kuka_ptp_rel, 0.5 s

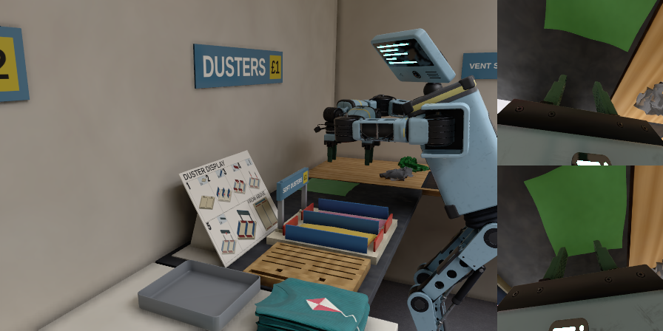R joints 122 27 -98 90 -84 85 -118, 539 -120 144, 0 0 -100, -1 -100 0, 50. L joints 112 -6 -86 95 86 -94 100, 366 -119 145, 1 0 -100, 0 -100 0, 50. Torso joints 418. Base. Camera -52 1826 551, 46 -86 -21, -88 -47 -1

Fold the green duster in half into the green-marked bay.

R: PTP_REL {A1 -3.37, A2 -3.36, A3 -0.64, A4 -10.46, A5 -1.49, A6 -1.76, A7 -6.45}
L: PTP_REL {A1 -2.26, A2 -0.49, A3 -1.95, A4 -7.56, A5 -2.68, A6 2.36, A7 -7.00}
